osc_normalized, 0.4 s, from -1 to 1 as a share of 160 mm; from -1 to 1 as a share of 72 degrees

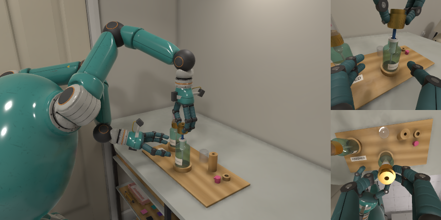R 357 -433 181, -1 0 -100, -40 -91 0, 30, tips 0 -24 145, 12 23 146, -12 24 147. L 328 -374 94, 64 -72 -28, -75 -66 -1, 96, tips 0 57 145, 12 -56 147, -12 -56 147. Camera -326 -880 533, 75 57 -33, 61 -80 -1

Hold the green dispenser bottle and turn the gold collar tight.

[0.000, 0.000, 0.000, 0.000, 0.000, 0.000, 0.77, 0.000, 0.000, 0.000, 0.000, 0.000, 0.000, 0.000, 0.000, 0.000, -0.035, -0.077, -0.064, -0.026, -0.025, -0.019, -0.53, 0.000, 0.000, 0.000, 0.000, 0.000, 0.000, 0.000, 0.000, 0.000]
